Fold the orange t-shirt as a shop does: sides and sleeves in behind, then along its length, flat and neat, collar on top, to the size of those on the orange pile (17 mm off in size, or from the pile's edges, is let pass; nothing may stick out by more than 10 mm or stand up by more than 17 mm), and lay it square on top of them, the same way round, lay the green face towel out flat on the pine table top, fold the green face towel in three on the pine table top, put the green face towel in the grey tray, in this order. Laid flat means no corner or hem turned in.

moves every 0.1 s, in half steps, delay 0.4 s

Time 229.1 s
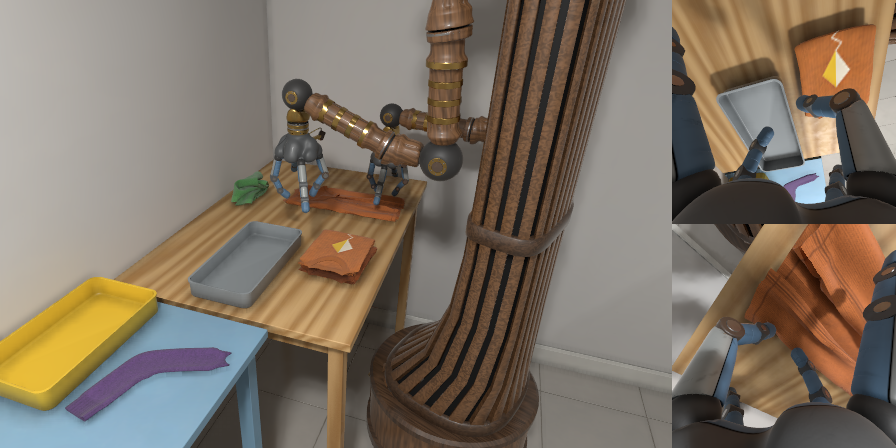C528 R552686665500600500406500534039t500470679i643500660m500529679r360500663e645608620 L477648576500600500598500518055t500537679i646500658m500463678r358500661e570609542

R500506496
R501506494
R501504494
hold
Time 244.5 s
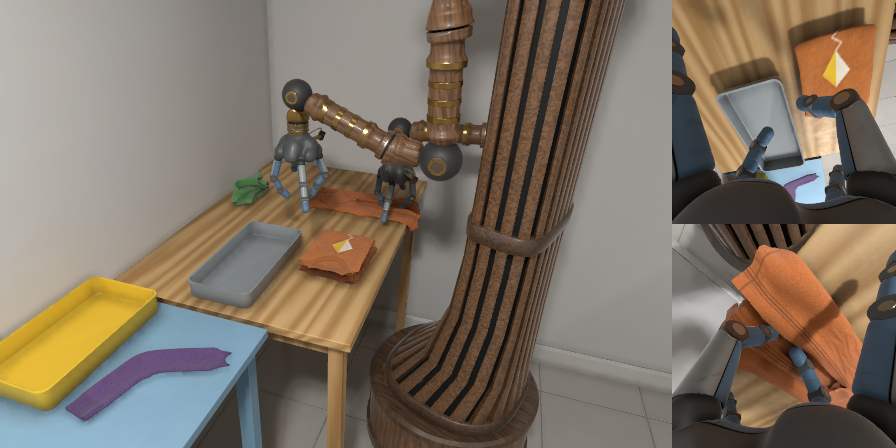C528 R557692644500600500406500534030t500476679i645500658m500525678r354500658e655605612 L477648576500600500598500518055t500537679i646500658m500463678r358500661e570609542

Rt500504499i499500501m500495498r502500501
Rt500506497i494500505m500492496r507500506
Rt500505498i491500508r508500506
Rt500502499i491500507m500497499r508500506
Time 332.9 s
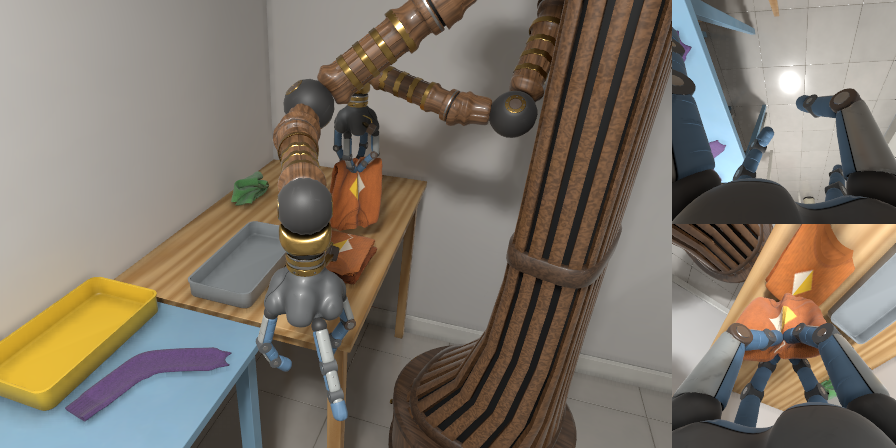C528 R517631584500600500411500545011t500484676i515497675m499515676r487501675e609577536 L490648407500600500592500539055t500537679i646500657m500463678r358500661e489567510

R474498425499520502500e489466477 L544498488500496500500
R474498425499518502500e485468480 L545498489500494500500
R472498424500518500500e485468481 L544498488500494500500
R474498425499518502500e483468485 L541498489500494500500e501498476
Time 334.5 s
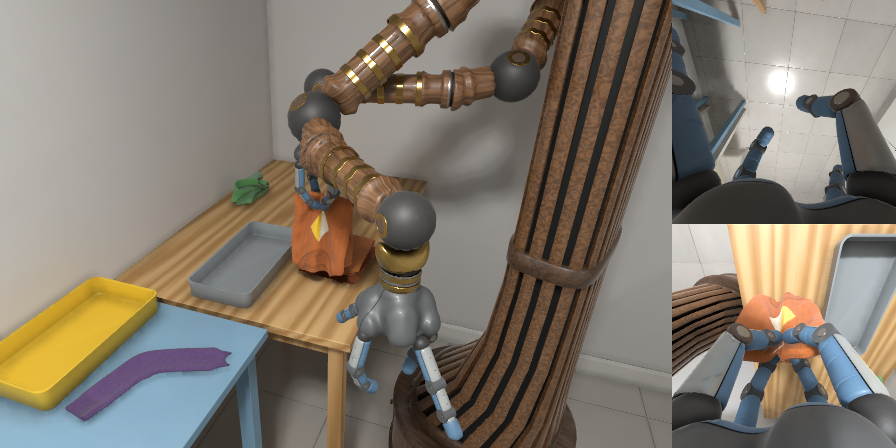C528 R494632524500600500457500590011t500484676i515496675m499515676r487501675e599552521 L526648397500600500585500553055t500537679i646500657m500463678r358500661e492569495

R500516491 L517498502500498500500
R501516494 L515500501500498500500
R502514496 L513500500500498500500
R502510501 L511498501500498500500
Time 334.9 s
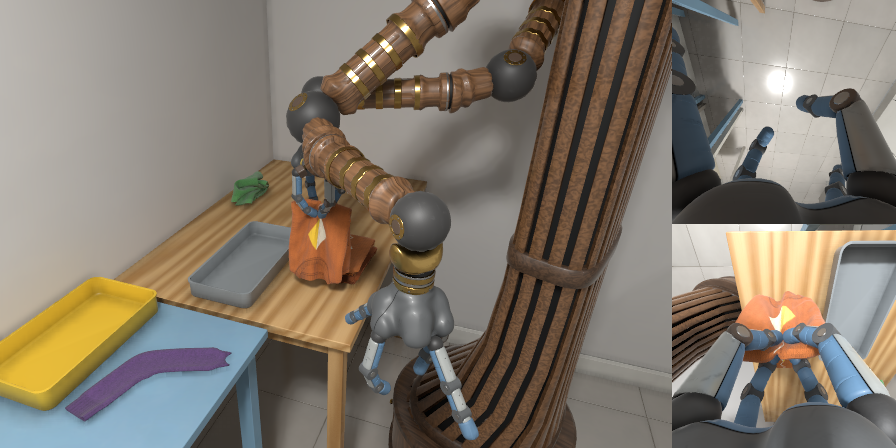C528 R493636521500600500457500590011t500484676i515496675m499515676r487501675e597552522 L530648396500600500583500556055t500537679i646500657m500463678r358500661e492569493

hold
R504498500 L504498500
hold
hold
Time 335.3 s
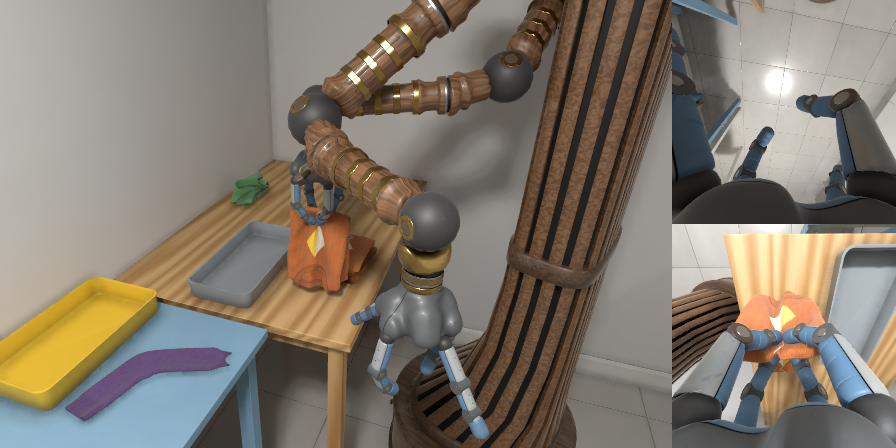C528 R492640519500600500457500590011t500484676i515496675m499515676r487501675e596553523 L533648396500600500582500557055t500537679i646500657m500463678r358500661e492570492

hold
hold
hold
hold
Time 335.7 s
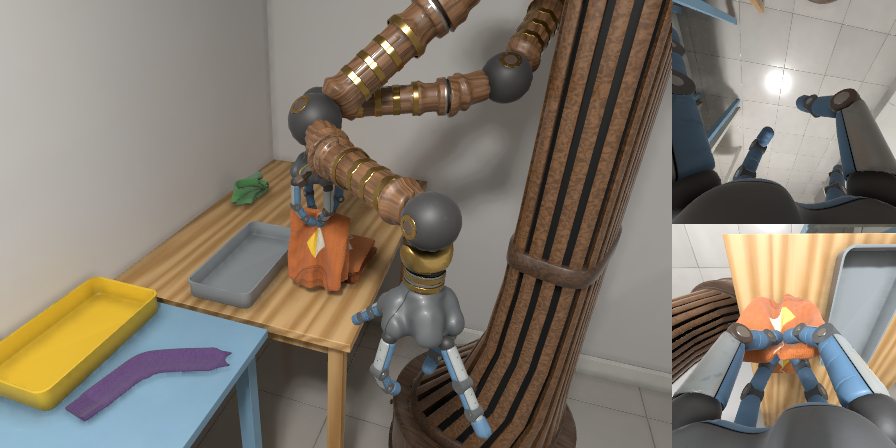C528 R492641519500600500457500590011t500484676i515496675m499515676r487501675e596554523 L534648396500600500582500557055t500537679i646500657m500463678r358500661e493570492

hold
hold
hold
hold
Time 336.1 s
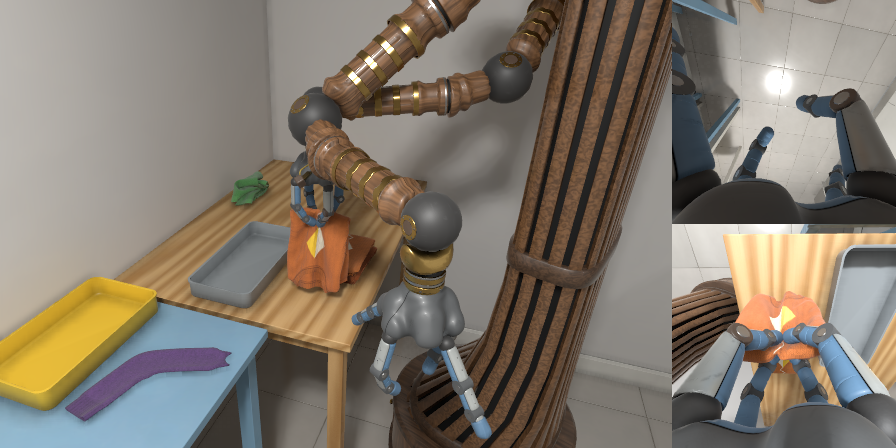C528 R492641519499600500457500590011t500484676i515496675m499515676r487501675e596554523 L534648396500600500582500557055t500537679i646500657m500463678r358500661e493570492

hold
hold
hold
hold
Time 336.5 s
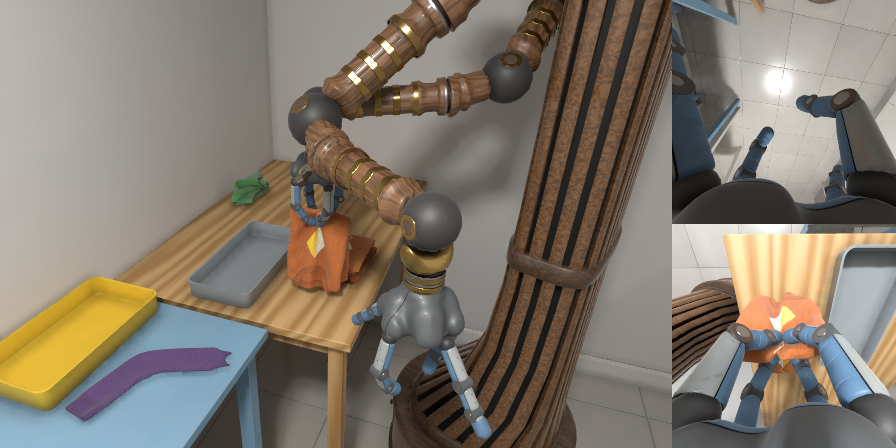C528 R492641519499600500457500590011t500484676i515496675m499515676r487501675e596554523 L534648396500600500582500557055t500537679i646500657m500463678r358500661e493570492

hold
hold
hold
hold
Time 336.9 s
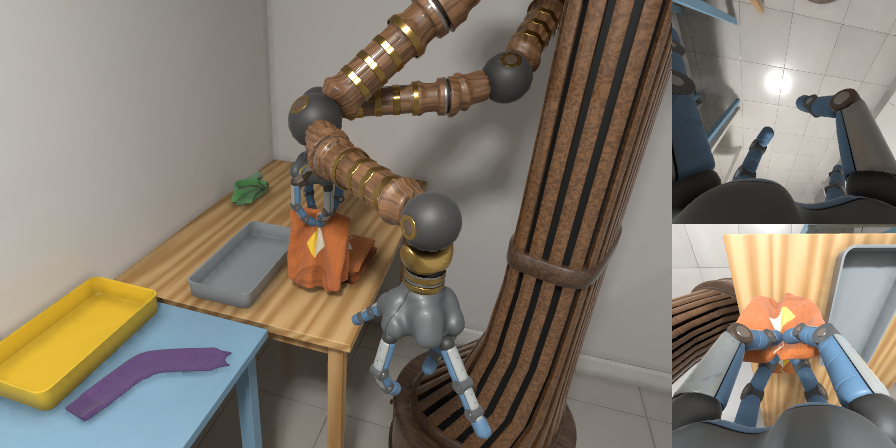C528 R492641519499600500457500590011t500484676i515496675m499515676r487501675e596554523 L534648396500600500582500557055t500537679i646500657m500463678r358500661e493570492

hold
hold
hold
hold
hold
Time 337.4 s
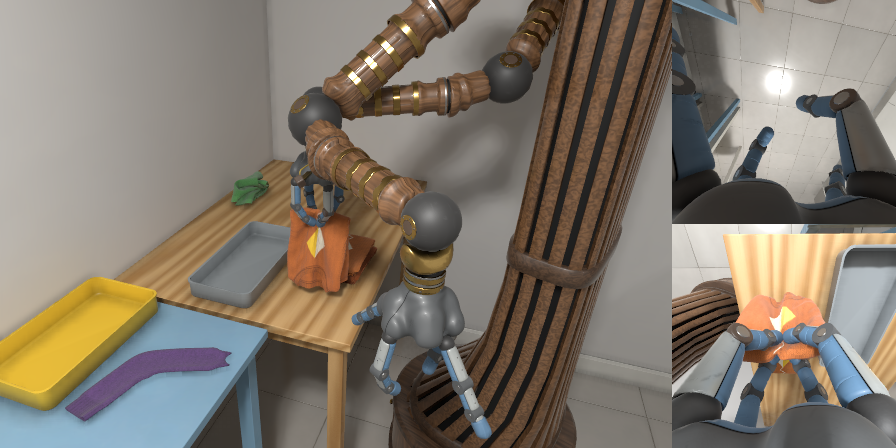C528 R492641519499600500457500590011t500484676i515496675m499515676r487501675e596554523 L534648396500600500582500557055t500537679i646500657m500463678r358500661e493570492

hold
R502502505
R502508510
R503510512500502500500
R504510515
R506508516
R509506518498500499500
R510504520497500501500
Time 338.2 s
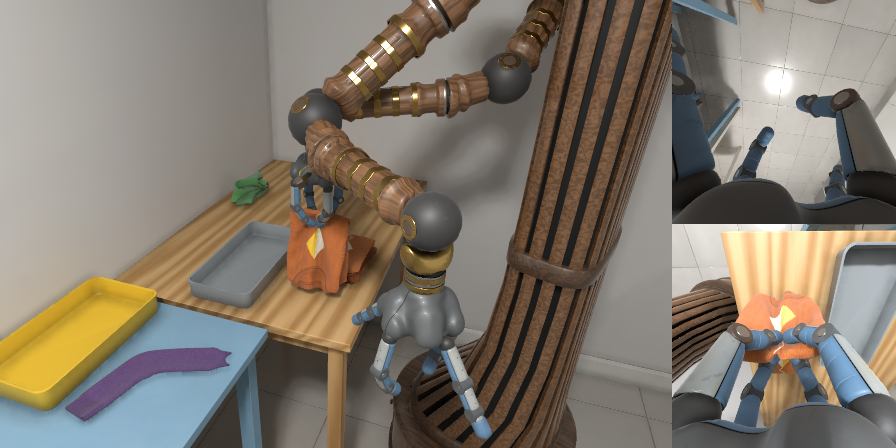C528 R492642521500600500457500590011t500484676i515496675m499515676r487501675e596554524 L534648396500600500582500557055t500537679i646500657m500463678r358500661e493570492

R512504526496500503500
R514502527495500502500
R514500531495500502500
R514500531495500502500
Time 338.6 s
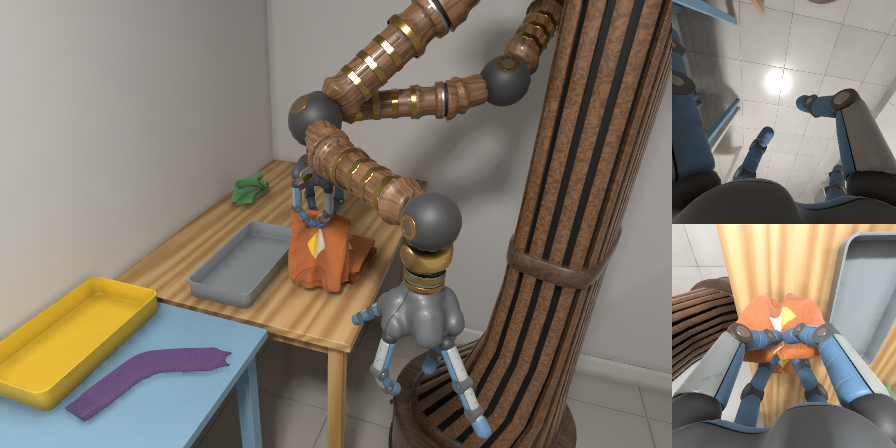C528 R492644524500600499458501591011t500484676i515496675m499515676r487501675e596556525 L534648396500600500582500557055t500537679i646500657m500463678r358500661e493570492

R516502532495500502500e504504500
R515502534493500501500
R515500534493500501500
R517502535492500503500
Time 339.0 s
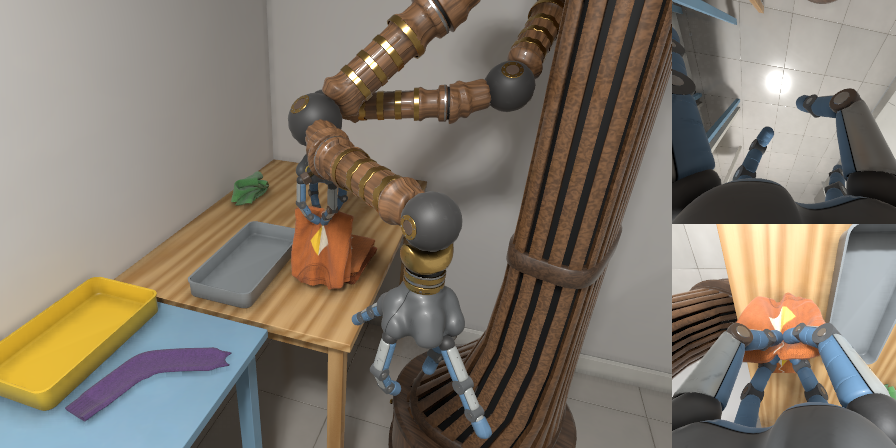C528 R494645529498600496458503591011t500484676i515496675m499515676r487501675e599559525 L534648396500600500582500557055t500537679i646500657m500463678r358500661e493570492

R517504535488502506500
R517508535487502505500
R515508534487500505500
R515510534487500505500
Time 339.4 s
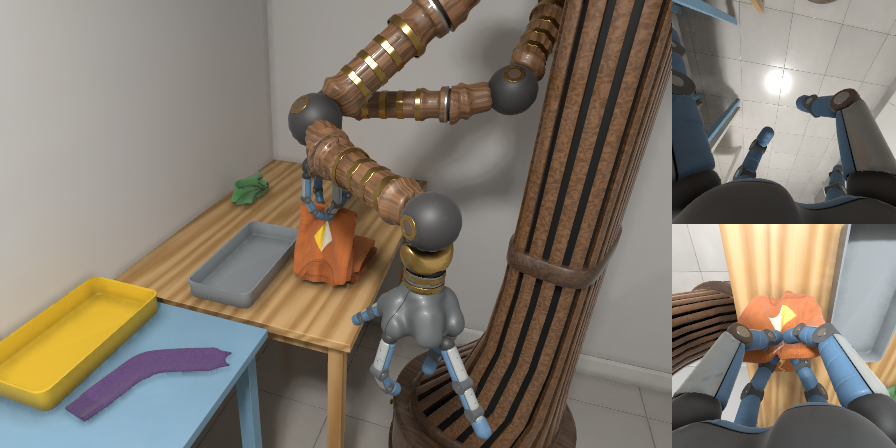C528 R497646537497600491458507590011t500484676i515496675m499515676r487501675e601561525 L534648396500600500582500557055t500537679i646500657m500463678r358500661e493570492

R516510532487500505500
R514510531487500505500
R515510529487500505500
R513512528487500505500
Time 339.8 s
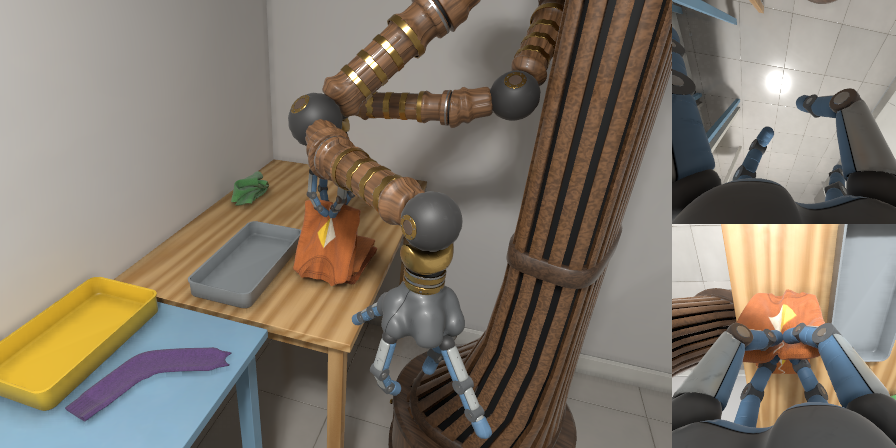C528 R500648545493598480458515589011t500484676i515496675m499515676r487501675e603564527 L534648396500600500582500557055t500537679i646500657m500463678r358500661e493570492

R512512526487500505500e490506511
R512512526487500505500e489504513
R511514523487500505500e490506515
R511514523487500505500
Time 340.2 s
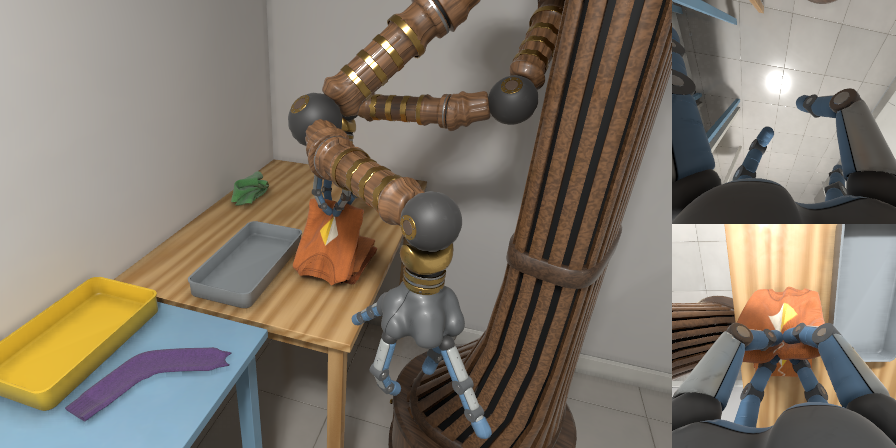C528 R502650550490595471457522588011t500484676i515496675m499515676r487501675e604567529 L534648396500600500582500557055t500537679i646500657m500463678r358500661e493570492

R510512520488500506500
R511510519491500505500
R509510518492500503500
R506510514492500503500
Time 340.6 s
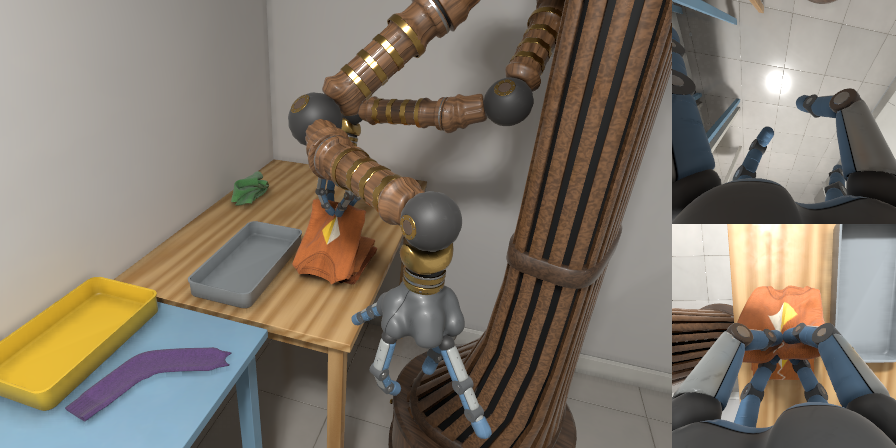C528 R504653556487591462456529585011t500484676i515496675m499515676r487501675e603569532 L534648396500600500582500557055t500537679i646500657m500463678r358500661e493570491

R506508510492500503500
hold
hold
R504498502
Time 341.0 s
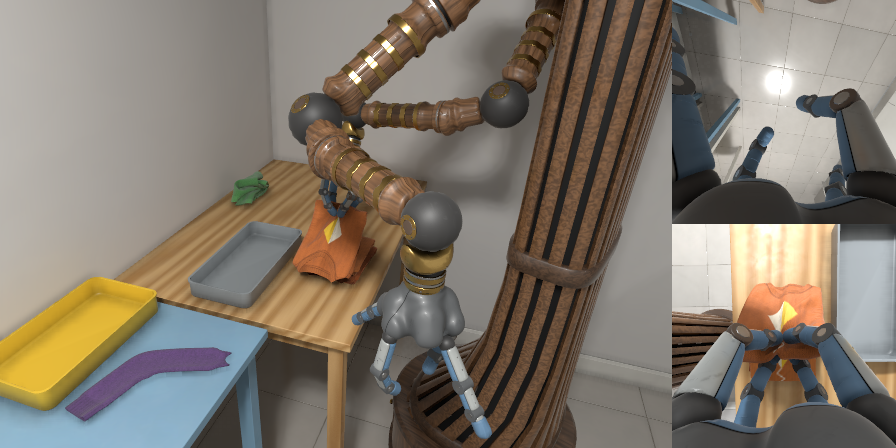C528 R505656560484587454455535582011t500484676i515497675m499515676r487501675e602571535 L534648396500600500582500557055t500537679i646500657m500463678r358500661e493570491

hold
hold
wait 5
R505500503497500501500
R510502507496498503500
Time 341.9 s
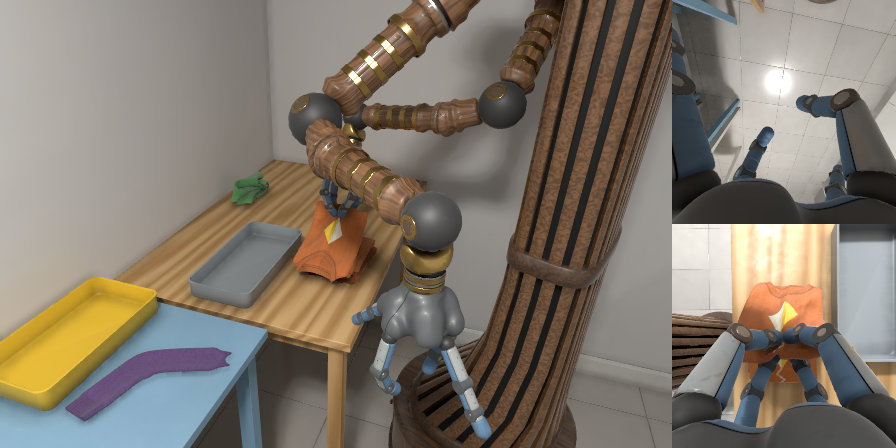C528 R506657561483586452455537581011t500484676i515497675m499515676r487501675e601572537 L534648396500600500582500557055t500537679i646500657m500463678r358500661e493570491

R513502511495496502500
R514504511492496503500
R515506514492496503500
R515506514492494503500
R515506514491494505500
R515510516491496505500
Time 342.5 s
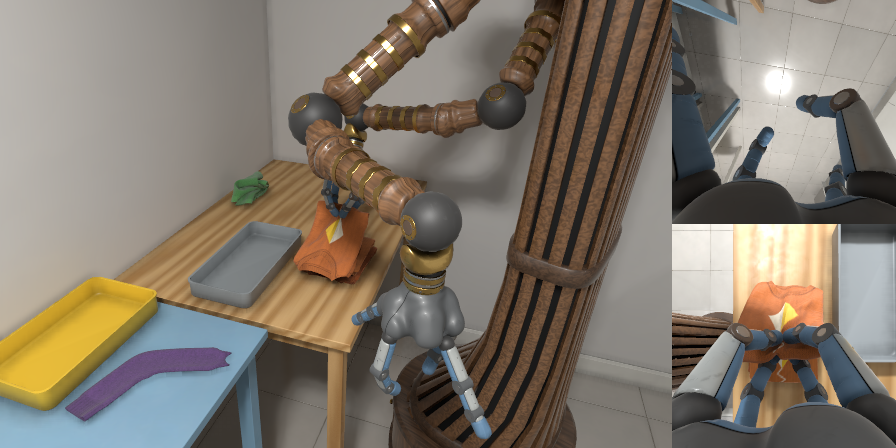C528 R507658562483585449453538580011t500484676i515497675m499515676r487501675e601573538 L534648396500600500582500557055t500537679i646500657m500463678r358500661e493570491

R515512516489496504500
R515512516488496503500
R514512518488496503500
R513512515489498504500
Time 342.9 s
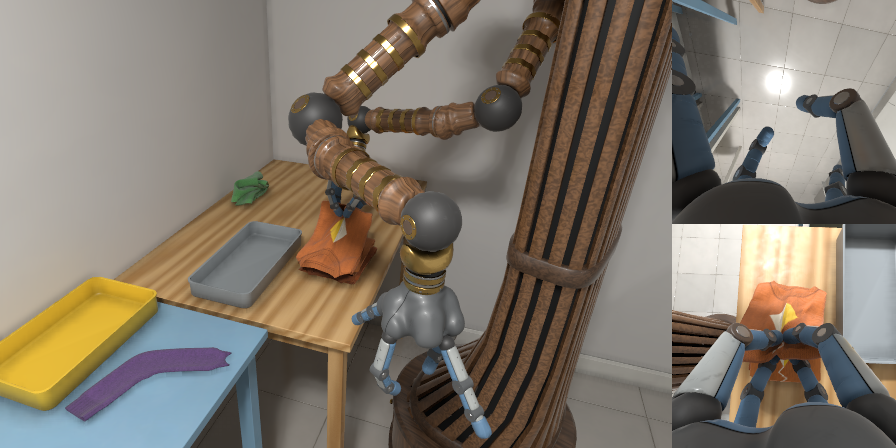C528 R510659565483581444449542575011t500484676i515497675m499515676r487501675e600576541 L534648396500600500582500557055t500537679i646500657m500463678r358500661e493570491

R513514515489498504500
R512514512490498502500
R510512511490498502500
R508510511492498503500
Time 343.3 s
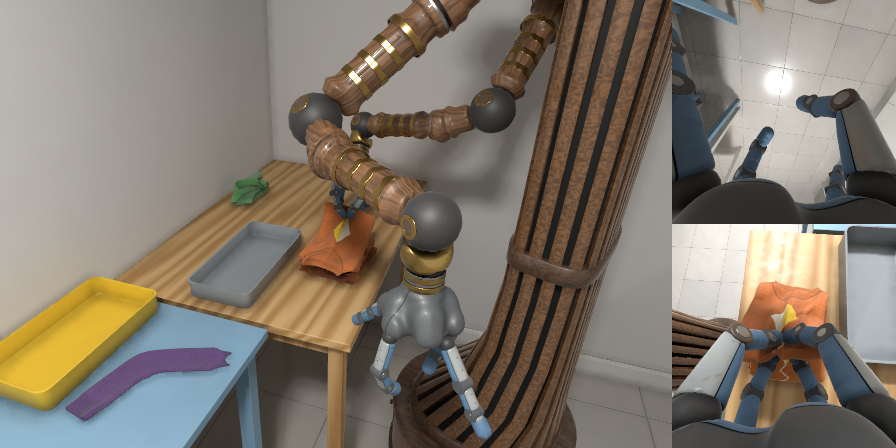C528 R512662568483575436446547570011t500484676i515497675m499515676r487501675e598578546 L534648396500600500582500557055t500537679i646500657m500463678r358500661e493570491

R506510510495498502500
R505508507495500502500
R505504504
hold
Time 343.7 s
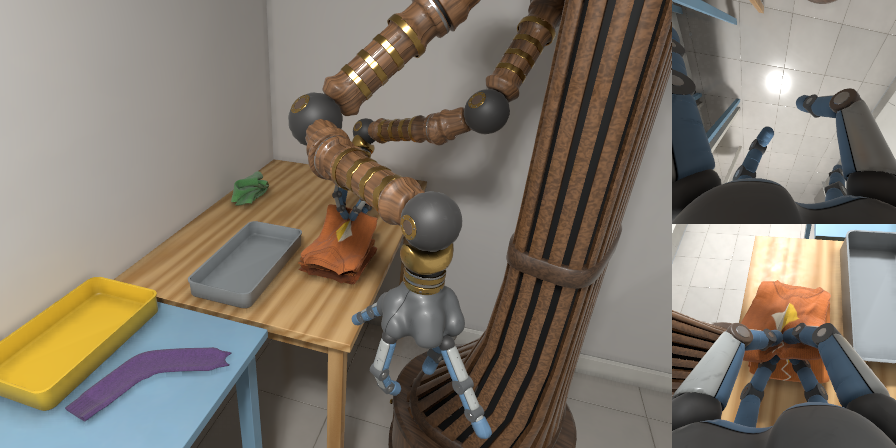C528 R514665571482570431444551565011t500484676i515497675m499515676r487501675e597580551 L534648396500600500582500557055t500537679i646500657m500463678r358500661e493570491

hold
hold
hold
hold
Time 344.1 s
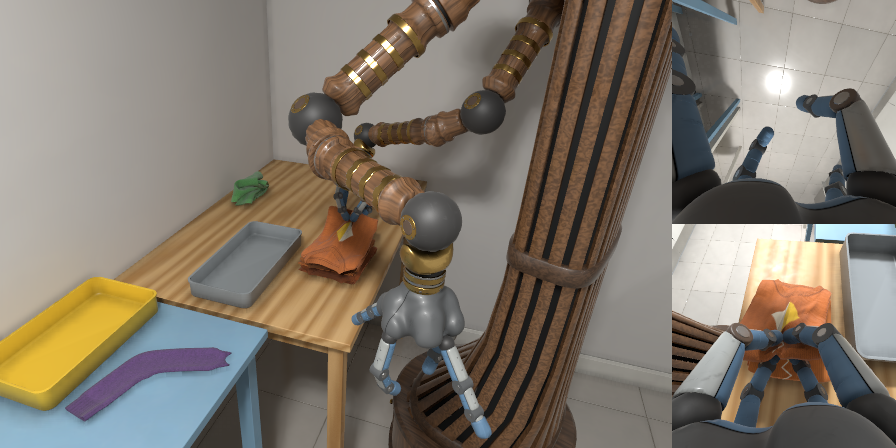C528 R515667572482567428443552563011t500484676i515497675m499515676r487501675e596581554 L534648396500600500582500557055t500537679i646500657m500463678r358500661e493570491

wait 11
R504500502497500501500
R504502506496500500500
R503506508495502502500
R500506509494502504500
R502506510492502503500
R503506508493502501500
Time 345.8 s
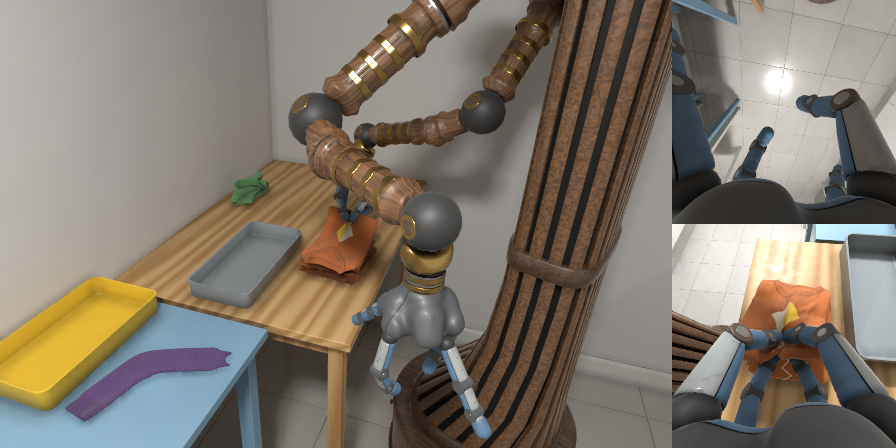C528 R515667572481566428443553563011t500484676i515497675m499515676r487501675e596581555 L534648396500600500582500557055t500537679i646500657m500463678r358500661e493570491

R501508507495502502500
R501508507494502504500
R503508508494502504500
R503508508493502501500
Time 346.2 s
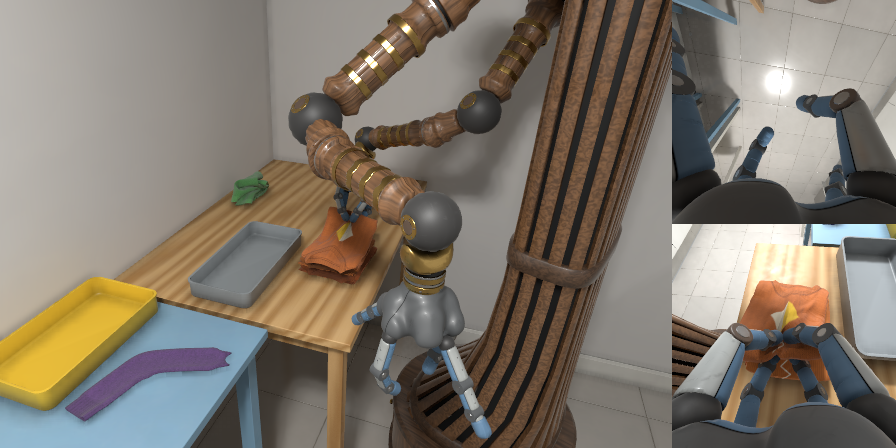C528 R515669574480563425443555561011t500484676i515497675m499515676r487501675e594582558 L534648396500600500582500557055t500537679i646500657m500463678r358500661e493570491

R503508508493502501500
R503508508495502502500
R501510507494504504500
R502510505492504503500
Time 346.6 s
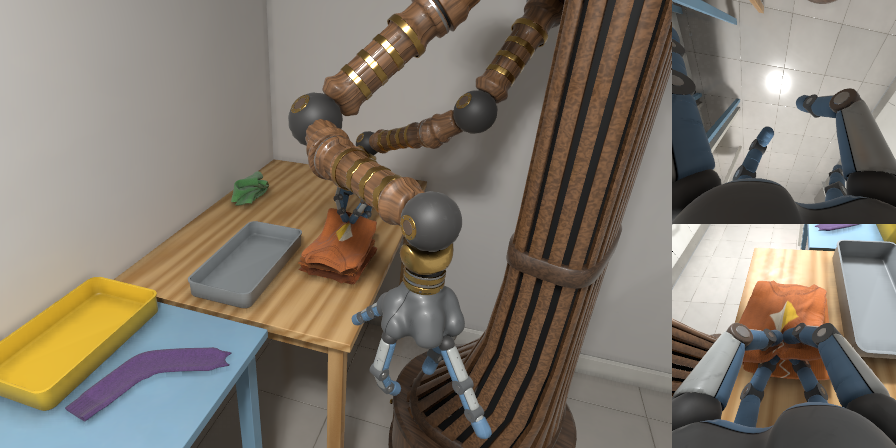C528 R514671575478559422443557559011t500484676i515497675m499515676r487501675e593583562 L534648396500600500582500557055t500537679i646500657m500463678r358500661e493570491

R504508506493502501500
R502508505494502504500
R500508504494502504500
R502510505493502501500
